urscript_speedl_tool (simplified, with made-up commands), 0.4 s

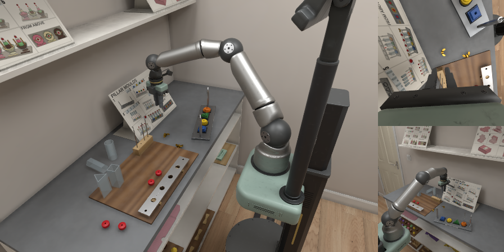R -186 642 1141, -1 100 1, 76 1 -65, 20. Camera 1671, -3 57 82, 100 5 0

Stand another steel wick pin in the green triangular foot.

speedl(in_tool([-0.193, -0.027, 0.031, -0.02, -0.01, 0.00]), a=5)
rq_move(209)
